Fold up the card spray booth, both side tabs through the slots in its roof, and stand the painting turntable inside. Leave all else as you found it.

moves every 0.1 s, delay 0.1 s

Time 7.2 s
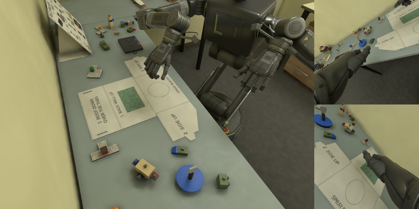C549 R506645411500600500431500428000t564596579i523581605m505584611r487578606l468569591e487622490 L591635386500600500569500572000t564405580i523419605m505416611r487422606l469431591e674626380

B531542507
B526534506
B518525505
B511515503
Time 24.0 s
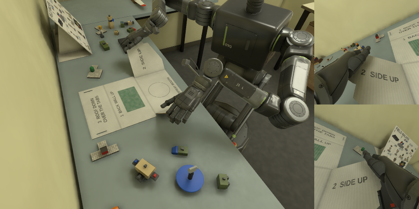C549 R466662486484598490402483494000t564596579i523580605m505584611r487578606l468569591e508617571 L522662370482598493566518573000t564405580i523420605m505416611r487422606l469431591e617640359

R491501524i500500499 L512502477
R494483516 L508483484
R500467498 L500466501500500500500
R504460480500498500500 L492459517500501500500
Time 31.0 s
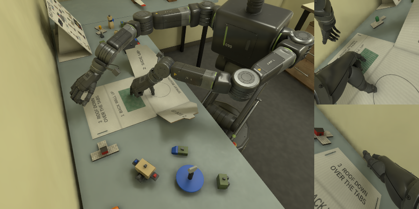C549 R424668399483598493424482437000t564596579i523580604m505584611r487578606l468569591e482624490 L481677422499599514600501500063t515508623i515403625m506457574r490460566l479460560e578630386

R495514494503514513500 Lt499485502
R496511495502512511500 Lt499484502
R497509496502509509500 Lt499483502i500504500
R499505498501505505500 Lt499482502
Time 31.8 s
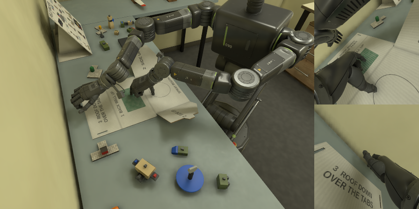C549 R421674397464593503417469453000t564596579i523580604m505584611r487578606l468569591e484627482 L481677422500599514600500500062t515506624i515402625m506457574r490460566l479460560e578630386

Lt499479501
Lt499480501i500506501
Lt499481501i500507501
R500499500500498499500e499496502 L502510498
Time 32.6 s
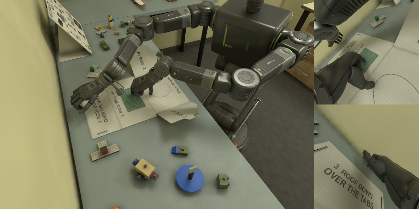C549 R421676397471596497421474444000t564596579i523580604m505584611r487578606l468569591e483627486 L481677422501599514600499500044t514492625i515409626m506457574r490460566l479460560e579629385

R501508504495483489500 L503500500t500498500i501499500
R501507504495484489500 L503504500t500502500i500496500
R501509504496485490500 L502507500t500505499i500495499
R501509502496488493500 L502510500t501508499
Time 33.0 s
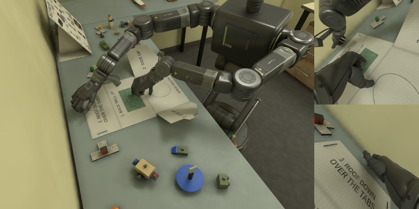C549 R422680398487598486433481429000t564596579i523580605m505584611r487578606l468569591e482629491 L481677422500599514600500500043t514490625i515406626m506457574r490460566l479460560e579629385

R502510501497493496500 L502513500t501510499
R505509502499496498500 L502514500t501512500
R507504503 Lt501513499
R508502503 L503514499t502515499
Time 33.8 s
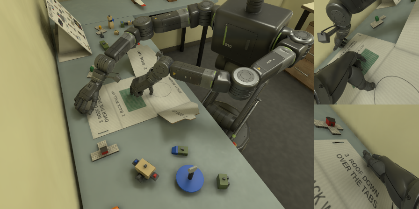C549 R424682400496599485436485424000t564596579i523580604m505585611r487578606l468569591e482631492 L481677422501599514600499500058t515504624i515404625m506457574r490460566l479460560e578629386

R501492499506500486500 Lt501507499
R501488500505499488500 Lt499500500
R503483500504499493500m500497500 Lt499497501
R506476501502500497500 Lt498495501i499500500
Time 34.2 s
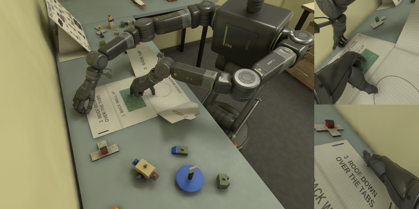C549 R425679400511599492436501423000t564596579i523580604m505587612r487578606l468569591e484628484 L481677422499599514600501500065t517510623i515404625m506457574r490460566l479460560e579630385

R508470502m500495499 Lt498494501
R510468504499500501500e493483516 Lt498492502
R509468505499500503500m500499500 Lt498491502
R505475503499501506500m500501500 Lt498490502i500501501
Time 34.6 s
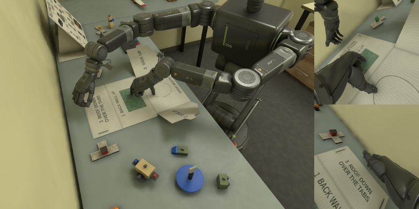C549 R428667402510599491435500424000t564596579i523580604m505582611r487578606l468569591e482622490 L481677422499599514600501500064t516509623i515403625m506457574r490460566l479460560e579630385

R498484497498503510500m500502500 Lt498489502i500502501
R494497494498507513500 Lt498488502
R493507493500511514500 Lt498487502
R494512494502513514500 Lt498486502
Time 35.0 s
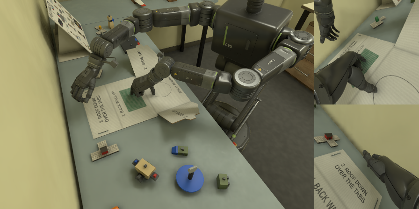C549 R426665400493599490430488430000t564596579i523580604m505584611r487578606l468569591e481620493 L481677422499599514600501500064t516508624i514403625m506457574r490460566l479460560e579630385

R495514494503514514500 Lt498485502i501503501
R496515494503515514500 Lt497483501
R496516494503515514500 Lt497483501
R496514494503513513500 Lt497482501i501504500
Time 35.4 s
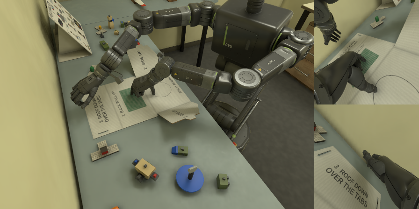C549 R423671398473596497421476444000t564596579i523580605m505584611r487578606l468569591e482622487 L481677422500599514600500500062t516506624i515402626m506457574r490460566l479460560e579630385

R496510495503510510500 Lt497482501
R497506497502507507500 Li500505500
hold
Lt498487501i500506501
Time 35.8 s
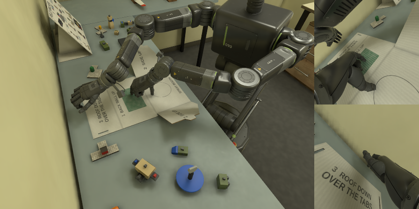C549 R421674397463593503418469452000t564596579i523580604m505584611r487578606l468569591e484624482 L481677422501599514600499500056t514501624i515403625m506457574r490460566l479460560e578629386

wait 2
Lt500489501i500506501
Lt500490501
R501500499 Li500505501
Lt501492501
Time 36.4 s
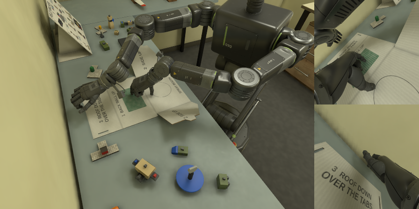C549 R421674397463593503418469452000t564596579i523580604m505584611r487578606l468569591e484624482 L481677422501599514600499500054t514500624i515404625m506457574r490460566l479460560e578629386

hold
Lt501492502
Lt501493502
hold
R501500500499499499500 L504511499t502494501
R501502501499495497500 L505507499t502495501
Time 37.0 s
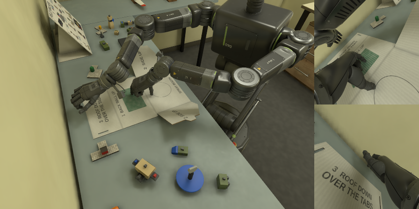C549 R422674397463593503418469452000t564596579i523580605m505584611r487578606l468569591e484624482 L481677422501599514600499500053t514499625i515405625m506457574r490460566l479460560e578629386

R501505502498491494500 L506503499t502496500i500503501
R501506504497487491500 L507499500500500502500t502498500
R501507504495485489500 L506498500t501500500i499501501
R501507504495484489500 L505500501t501503500i499499500
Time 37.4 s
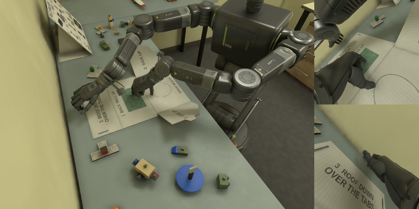C549 R422677397473596495423475442000t564596579i523580605m505584611r487578606l468569591e482625488 L482677422501599514600499500048t515495626i515408626m506457574r490460566l479460560e580629384

R502508504495484490500 L503504501t500504499i500497499
R502509504496485490500 L502507500t500505499
R502509503496488492500 L502510499t500506499
R502510502498493495500e501505500 L502512499t500507499
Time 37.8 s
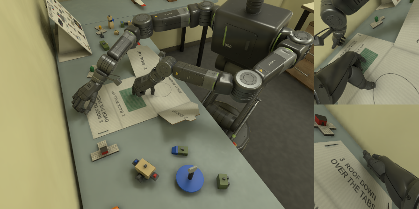C549 R423680399489598485433482428000t564596579i523580605m505584611r487578606l468569591e482628492 L483677422500599514600500500051t515497625i515405626m506457574r490460566l479460560e580629384

R505508502499497498500 L502513499t500507499i500499500
R507504503 L502513499t500508499
R509502503
R507502503 L503513499t500508499
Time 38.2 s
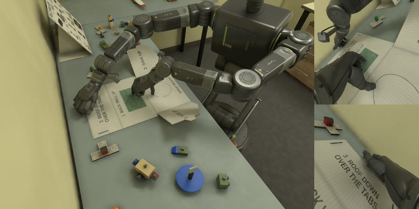C549 R424683399492598483436482425000t564596579i523580604m504585611r487578606l468569591e481628494 L482677422501599514600499500054t515499625i515404626m506457574r490460566l479460560e579630385

R504500502502500497500 L503513499500500501500t500508499
R503498501504500492500m501497500 Lt500508499
R502495500506500489500m501495500 Lt500509498
R502492500507500487500
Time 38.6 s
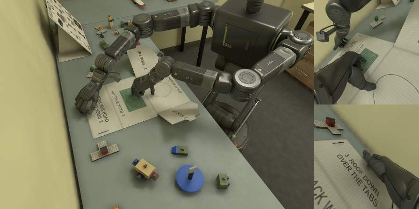C549 R425682400498599486435488425000t564596579i523580604m505588611r487578606l468569591e482628491 L482677422501599514600499500054t516500625i515405626m506457574r490460566l479460560e579630385

R503488500506499488500m501494500 Li500498499
R505483500m501493499 Lt499509499
R507477501501499497500m501492499 Li500497499
R509471503m500492498
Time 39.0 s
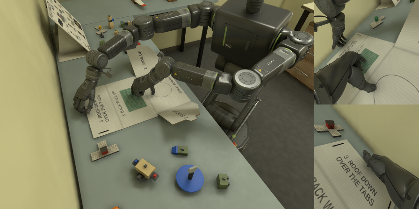C549 R426679400511599492435501424000t564596579i523580605m505588612r487578606l468569591e483626486 L482677422500599514600500500057t516503624i515406625m506457574r490460566l479460560e579630384

R510467504500500500500m500495499 Li500498500
R510468504499500502500m499502500 Lt499502499
R505476502499502506500e497486515 Lt499500500
R498486498498504510500m500503500 Lt499497500
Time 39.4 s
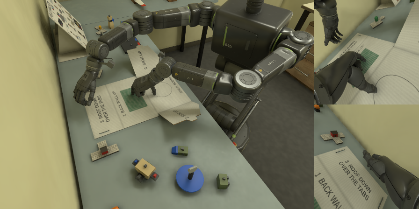C549 R430666402509599491435499424000t564596579i523580604m505582611r487578606l468569591e481619492 L482677422499599514600501500065t515509623i515403625m506457574r490460566l479460560e580630384

R494497495499507513500m500502500 Lt499496501i500500501
R494507494501510514500 Lt499494501i500501500
R495512494502513514500 Lt499493501
R495514494503514514500 Lt499492502
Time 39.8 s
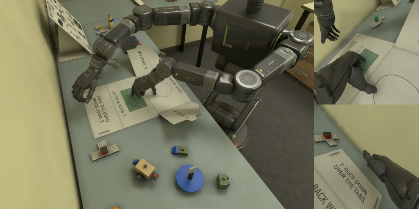C549 R427665400491599491428487432000t564596579i523580604m505584611r487578606l468569591e481618493 L482677422499599514600501500064t515509623i515403625m506457574r490460566l479460560e580630384

R495516494503515514500 Lt499491502
R495516493503515514500 Lt499490502i501503501
R496513494503513513500 Lt499488502
R497510496502510510500 Lt499487502
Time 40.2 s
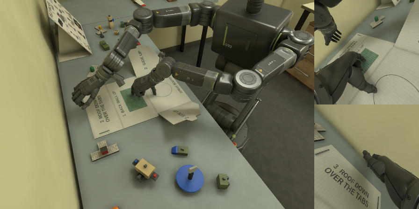C549 R424672398471596499419475447000t564596579i523580605m505584611r487578606l468569591e483620485 L482677422500599514600500500064t515509623i515402625m506457574r490460566l479460560e580630384

R498506498502507507500 Lt498486502i500504501
Lt498485502
Lt498484502
R500500500 Lt498483502i500505502
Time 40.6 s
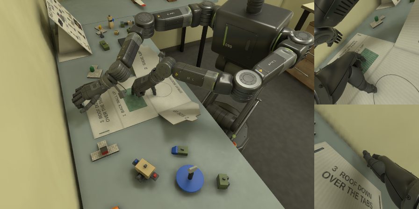C549 R423674397463593503418469453000t564596579i523580604m505584611r487578606l468569591e484622482 L482677422500599514600500500064t515508623i515402625m506457574r490460566l479460560e580630384

Lt498482502i500506502
Lt499481501
Lt499481501i501506501
L501511498i501507501
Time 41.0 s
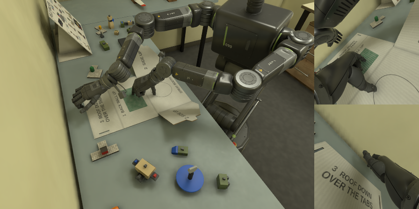C549 R423674397463593503418469453000t564596579i523580605m505584611r487578606l468569591e484622482 L482677422500599514600500500060t515505624i515402626m506457574r490460566l479460560e579630384

R501501500499497498500 L501506499t499483501
R501503501498494496500 L502501500i500507500
R500505503497491494500 L507493502t499487501i500507500
R501505503497488492500 L514486505t499491501e507491489
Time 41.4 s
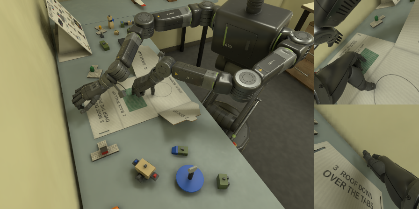C549 R423675397466594500419471449000t564596579i523580605m505584611r487578606l468569591e483622485 L483677422501599514600499500048t514495625i516407626m506457574r490460566l479460560e580629384

R502505503497486491500e497499514 L525485510t500501501i500499500e512490484
R503505503496486491500 L534491514t501511500i500496500
R502506503496486491500 L536500515t501512499i499495500
R501508503496486491500 L532506513t501509499
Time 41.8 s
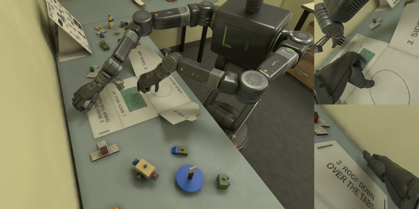C549 R423678398479597491427478436000t564596579i523580604m505584611r487578606l468569591e481623491 L492673426499599514600500500049t514495626i516407626m506457574r490460566l479460560e586627377

R500508503496488492500 L520511509
R500507502497490493500 L509514504
R502508501498493496500 L503514501t500501500
R503507501 L502511500
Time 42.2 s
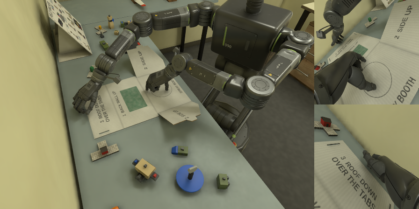C549 R423681399492598484436483425000t564596579i523580604m505584611r487578606l468569591e481626492 L499677429499599514600501500057t515502625i515404626m506457574r490460566l479460560e588629375

R506506502 L503512500
R506502502500500499500 L503513500
R506502502
R505502502 Li501500500
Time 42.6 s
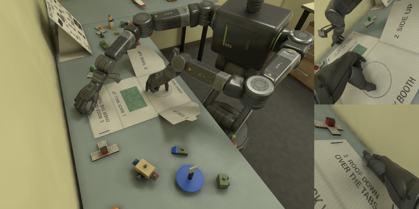C549 R425683399493598483437482425000t564596579i523580605m505585610r487578606l468569591e481627493 L499677430501599514600499500057t515502625i514404626m506457574r490460566l479460560e587630375

Rm500499501
hold
Rm501497501
Lt500500499
Rm501497502
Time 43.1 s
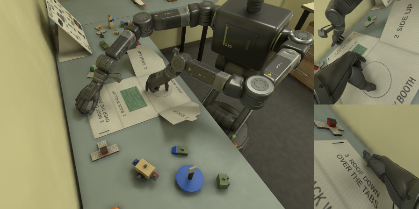C549 R426683399493598482437482425000t564596579i523580604m505585610r487578606l468569591e481627494 L499677430501599514600499500057t515502624i515404625m506457574r490460566l479460560e587630376

Li501501500
Rm500497501 Lt501500500
Rm500497501
R502501500 Lt501500501
R502499501m500496501
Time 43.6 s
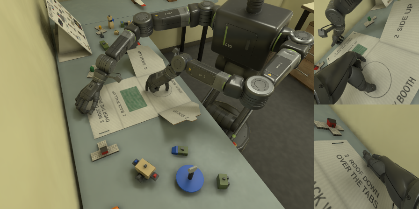C549 R425683399493598482437482425000t564596579i523580605m505585611r487578606l468569591e481627494 L499677430500599514600500500058t515503624i515404625m506457574r490460566l479460560e587630376

R502497501 Li501501500
R502494501
R502490500m500496499 Li501501500
R503487500 Lt500499500
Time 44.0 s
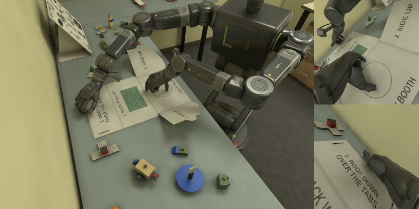C549 R426681400493598483437483424000t564596579i523580605m505585613r487578606l468569591e481626494 L499677429501599514600499500058t515503624i515404625m506457574r490460566l479460560e587630376

R503485501m500496498
R503487501 Li501501501
R503489501 Lt500498501
R503492500m500495498
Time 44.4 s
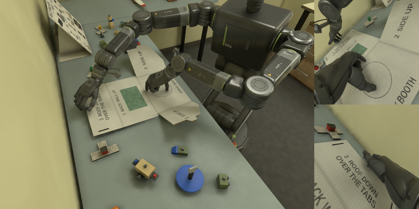C549 R426676400493598483437483424000t564596579i523580604m505585612r487578606l468569591e481624496 L499677429500599514600500500058t515503624i515404625m506457574r490460566l479460560e587630375

R502495500m500495497
hold
Rm501495497
Lt500498500
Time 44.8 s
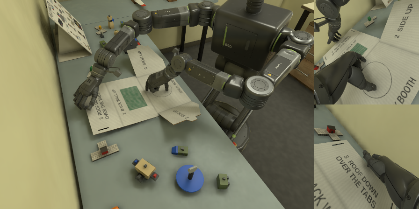C549 R426676400494598483437483424000t564596579i523580604m505585611r487578606l468569591e480623496 L499677429500599514600500500057t515503625i515404626m506457574r490460566l479460560e587630375

Rm501494498
Li501500500
hold
R502498501501500499500
R502496501502500497500 Lt500497500
R502493501503500495500m500493499
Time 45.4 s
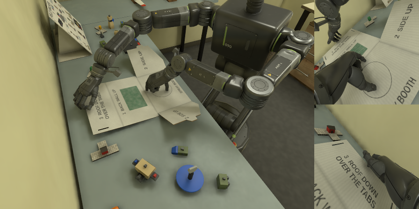C549 R426675400495599484436485424000t564596579i523580605m505585611r487578606l468569591e481623495 L499677430500599514600500500058t515503624i515404625m506457574r490460566l479460560e587630375

R502491500503500493500
R502490500503500493500 Lt500497501
R503489501503500493500m501493498
R503489501504500493500
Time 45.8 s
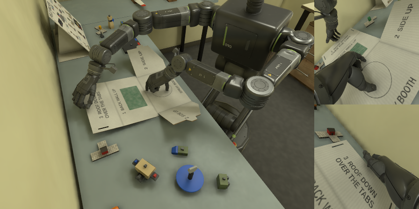C549 R426672400504599488435494424000t564596579i523580604m504585611r487578606l468569591e481622491 L499677429500599514600500500058t515503624i515404625m506457574r490460566l479460560e587630375

R503489501504500493500
R504488501503500494500m501492498
R505487501503500494500 Lt499496501
R506485502503500495500m500492498e502489492 Li500500501
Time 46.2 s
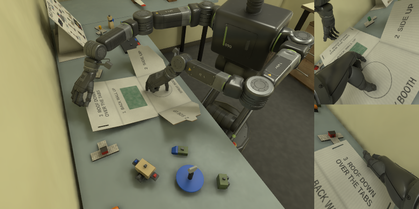C549 R427667401513599492435502424000t564596579i523580605m505585611r487578606l468569591e482619486 L499677430500599514600500500058t515503624i515405625m506457574r490460566l479460560e587630375

R507483502 Le501505499
R508482502501499498500m500491498
R508482503501499498500m501491498 Li500499499
R507485503501500498500
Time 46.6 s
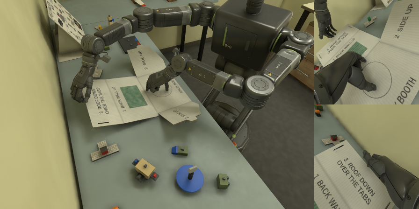C549 R429660401516598493435506424000t564596579i523580604m504586611r487578606l468569591e482615486 L499677430500599514600500500057t515503625i515405626m506457574r490460566l479460560e587629375

R506489502502500498500m501490498 Lt500495500
R505494501
hold
Rm501490498 Lt500495501
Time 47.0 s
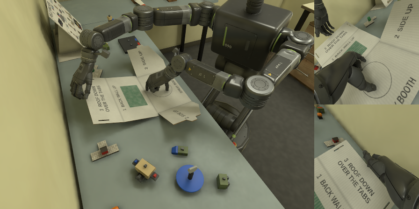C549 R429657402518598495435507424000t564596579i523580604m505585611r487578606l468569591e483614486 L499677430500599514600500500058t515503624i515404625m506457574r490460566l479460560e587629375

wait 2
R505496501 Lt500494501
R507491502
R510484503m501490498
R512480504
